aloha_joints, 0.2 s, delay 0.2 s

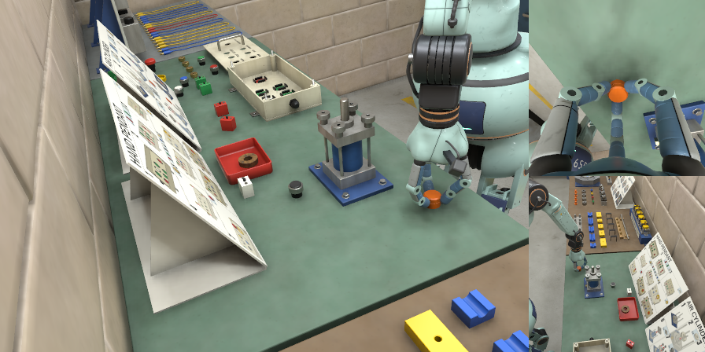R joints -17 34 115 -4 26 93, 418 134 22, 0 0 -100, 30 -95 0, 24, tips 0 -18 146, 18 11 146, -18 11 146. Torso joints 313. Base. Camera 1046 455 546, -52 -65 -55, -71 69 -15
[-0.304, 0.602, 2.010, -0.063, 0.454, 1.624, 0.17, 0.000, -0.018, 0.146, 0.018, 0.011, 0.146, -0.018, 0.011, 0.146, 0.313, 0.000, 0.000, 0.000]

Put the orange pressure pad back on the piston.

[-0.298, 0.540, 2.017, -0.056, 0.508, 1.611, 0.06, 0.000, -0.002, 0.139, -0.001, -0.001, 0.135, 0.002, -0.002, 0.135, 0.313, 0.000, 0.000, 0.000]
